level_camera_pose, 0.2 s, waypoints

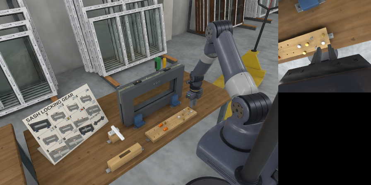R 321 806 978, 0 100 -1, 81 0 59, 24. Base. Camera 1629, -3 57 82, 100 6 0
R580701494500600499581500559024 B500500500

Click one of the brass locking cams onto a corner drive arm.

R577703500
